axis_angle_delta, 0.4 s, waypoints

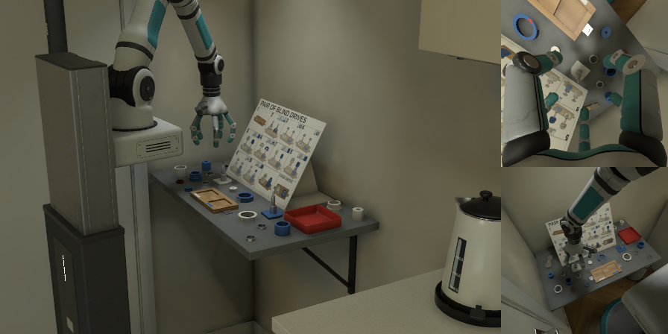R 462 243 170, 0 0 -100, 36 93 0, 102, tips 0 -64 147, 55 -18 147, 33 46 147, -33 45 147, -55 -18 147. Base. Camera -678 -1673 792, 53 79 -31, 83 -56 -1

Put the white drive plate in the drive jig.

position: 2.8 0.5 -3.6; rotation: -0.02 -0.04 -1.00 9.3; gripper: 7.0; thumb: 0.0 1.4 0.0; index: -1.7 0.6 0.0; middle: -1.1 -1.5 0.0; ring: 1.1 -1.5 0.0; little: 1.7 0.6 0.0
base: 0.0 0.0 0.0
